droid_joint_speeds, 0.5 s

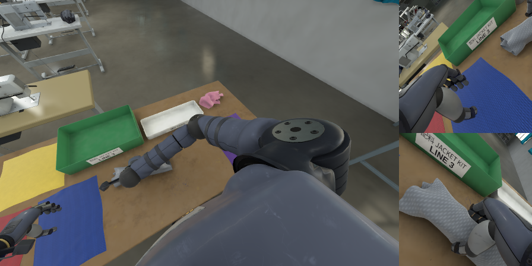R joints 53 6 -99 84 16 -85 107, 478 45 19, 2 0 -100, 97 -24 2, 41, tips 17 7 125, 20 68 125, 4 58 124, -13 62 123, -29 65 110. L joints 21 80 -52 111 52 -28 24, 458 360 112, 5 -2 -100, -94 34 -5, 50, tips 15 -15 124, 21 -79 126, 4 -79 126, -13 -80 121, -28 -82 110. Torso joints 799. Base. Head -40 56. Camera 105 -45 698, 43 -36 -83, -64 -77 0

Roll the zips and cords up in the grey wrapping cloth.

[0.00, 0.00, 0.00, 0.00, 0.00, 0.00, 0.00, 0.78, 0.001, 0.007, -0.002, 0.000, -0.010, -0.002, 0.001, -0.009, 0.000, 0.001, -0.010, -0.003, -0.001, 0.005, -0.001, 0.00, 0.00, 0.00, 0.00, 0.00, 0.00, 0.00, 0.48, 0.000, 0.000, 0.000, 0.000, 0.000, 0.000, 0.000, 0.000, 0.000, 0.000, 0.000, 0.000, 0.000, 0.000, 0.000, 0.000, 0.000, 0.000, 0.000, 0.00, 0.00]
